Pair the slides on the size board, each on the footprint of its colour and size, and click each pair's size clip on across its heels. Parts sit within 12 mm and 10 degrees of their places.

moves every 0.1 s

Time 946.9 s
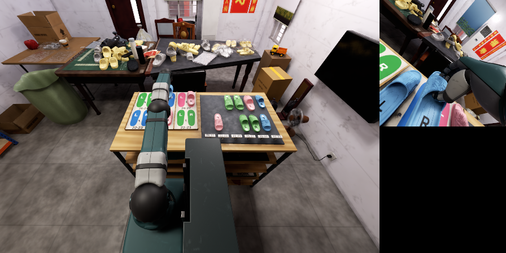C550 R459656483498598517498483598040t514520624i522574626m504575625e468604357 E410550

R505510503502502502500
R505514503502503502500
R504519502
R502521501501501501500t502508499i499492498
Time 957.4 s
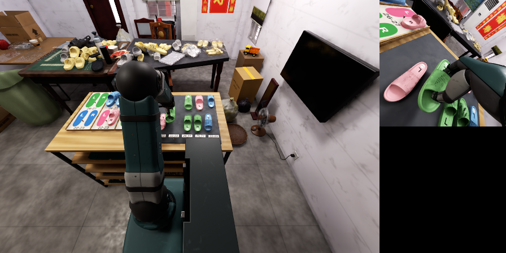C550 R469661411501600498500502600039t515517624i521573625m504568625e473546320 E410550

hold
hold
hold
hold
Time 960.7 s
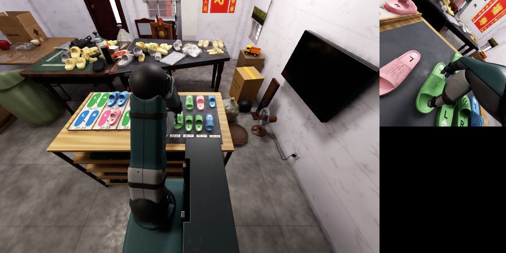C550 R480667411498600496512504599077t515501625i521592626m504592626e476549324 E410550

R496476502489523515500
R496487503486530518500
R495496504483538519500
R496501505481544519500
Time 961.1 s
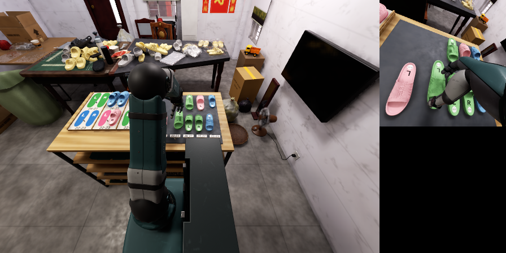C550 R477661412468594484548530583076t515501625i521592626m504593626e476549325 E410550

R498502505479549516500
R501502504478551513500
R503501504478552508500
R505500503477552504500
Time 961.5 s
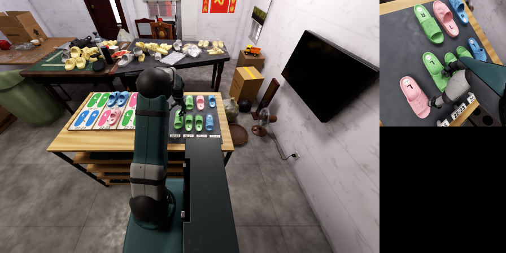C550 R476661414441581492579559517076t515501625i521592626m504593626e477557333 E410550

R507500501476552499500
R509500499476552495500
R510500498476551490500
R511499497475549486500
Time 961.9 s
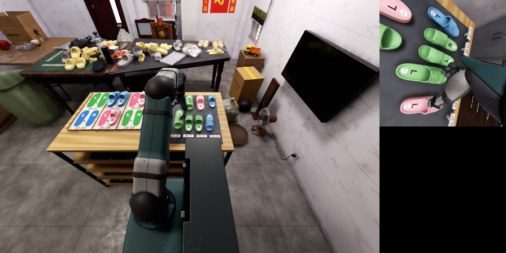C550 R480661415447585508565546439076t515501625i521592626m504593626e479569343 E410550

R511499496476545483500
R511499495478540482500
R510500495481533482500
R508503498485525484500
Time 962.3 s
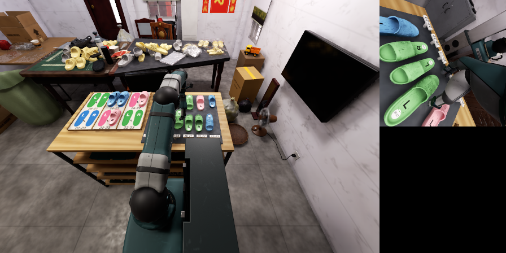C550 R486661413476597502523508403076t515501625i521592626m504593626e480586352 E410550

R506505502490519487500
R504507504496512491500
R502508505500506495500
R501505503501503498500
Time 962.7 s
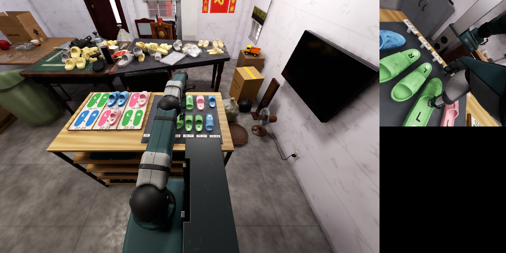C550 R488663414490599498503498400076t515501625i521592626m504593626e480598356 E410550

hold
hold
R500500500
hold
R498500500
